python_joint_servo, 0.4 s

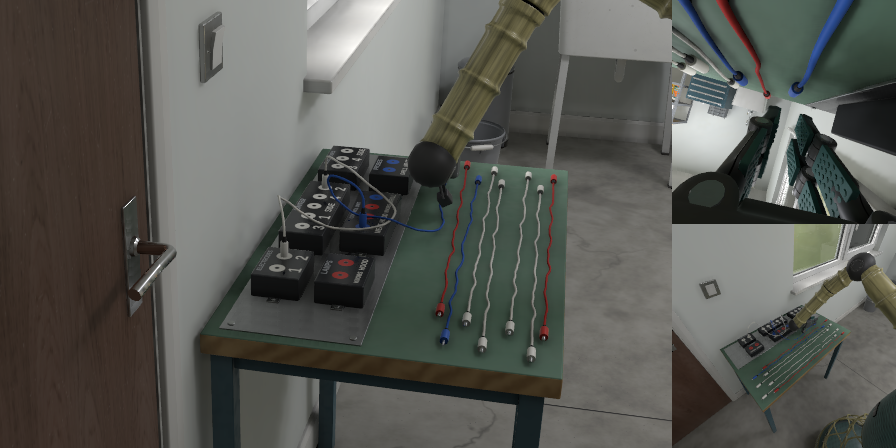R joints 123 17 15 98 -89 -94 -24, 732 -450 59, -15 -94 -31, 99 -16 0, 20. Torso joints 512. Camera 845 1581 802, 5 -91 -40, -100 -6 2
arm.servo_j([2.139, 0.293, 0.264, 1.710, -1.550, -1.648, -0.424])
arm.gripper.move(0.020)
torso.move(0.512)

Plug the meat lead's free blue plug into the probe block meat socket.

arm.servo_j([2.101, 0.290, 0.264, 1.701, -1.567, -1.636, -0.401])
torso.move(0.511)
